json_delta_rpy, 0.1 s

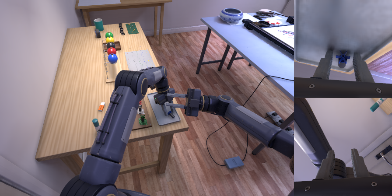R 502 154 223, -34 94 4, -63 -19 -75, 29. L 600 170 22, -24 -44 -86, 88 -48 0, 36. Camera 47 36 723, 62 30 -73, 44 -90 0

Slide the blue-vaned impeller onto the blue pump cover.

{"left": {"grip": 0.00}}
